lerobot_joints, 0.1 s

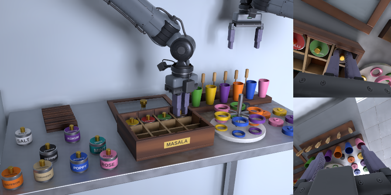R joints 10 1 -45 105 21 -112 24, 377 -5 217, 0 0 -100, 0 -100 0, 94. L joints 6 66 -74 119 -32 -50 -44, 134 281 59, 0 0 -100, 45 -89 0, 19. Torso joints 755. Base. Camera -786 469 479, 92 -8 -37, -8 -100 0
{"right_j1.pos": 9.6, "right_j2.pos": 1.5, "right_j3.pos": -44.5, "right_j4.pos": 104.6, "right_j5.pos": 21.4, "right_j6.pos": -111.9, "right_j7.pos": 24.0, "right_grip.pos": 100, "left_j1.pos": 5.7, "left_j2.pos": 65.8, "left_j3.pos": -74.2, "left_j4.pos": 119.3, "left_j5.pos": -32.4, "left_j6.pos": -50.4, "left_j7.pos": -44.2, "left_grip.pos": 20, "t1.pos": 755.5, "forward.pos": 0.0, "left.pos": 0.0, "turn_left.pos": 0.0}

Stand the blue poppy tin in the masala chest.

{"right_j1.pos": 9.6, "right_j2.pos": 1.4, "right_j3.pos": -44.5, "right_j4.pos": 104.6, "right_j5.pos": 21.4, "right_j6.pos": -111.8, "right_j7.pos": 24.1, "right_grip.pos": 100, "left_j1.pos": 6.0, "left_j2.pos": 68.0, "left_j3.pos": -73.3, "left_j4.pos": 123.0, "left_j5.pos": -35.4, "left_j6.pos": -51.1, "left_j7.pos": -41.1, "left_grip.pos": 34, "t1.pos": 755.6, "forward.pos": -0.2, "left.pos": -0.1, "turn_left.pos": 0.0}
